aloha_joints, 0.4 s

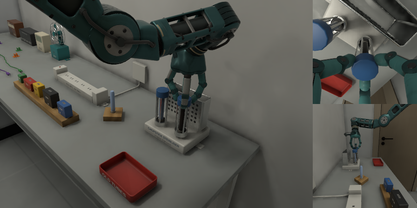R joints -26 40 58 39 -111 77, 485 273 1002, 0 0 -100, 76 -65 0, 32, tips 0 -25 151, 22 12 152, -21 12 151. Torso joints 832. Base. Camera 355 -341 1352, 7 86 -51, 100 -6 4
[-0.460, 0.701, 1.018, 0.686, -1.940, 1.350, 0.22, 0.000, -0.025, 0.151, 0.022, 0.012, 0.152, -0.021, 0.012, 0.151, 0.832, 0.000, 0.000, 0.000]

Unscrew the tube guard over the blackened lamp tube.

[-0.466, 0.713, 1.002, 0.676, -1.964, 1.311, 0.12, 0.000, -0.003, 0.140, -0.008, -0.006, 0.133, 0.007, -0.004, 0.133, 0.833, 0.000, 0.000, 0.000]
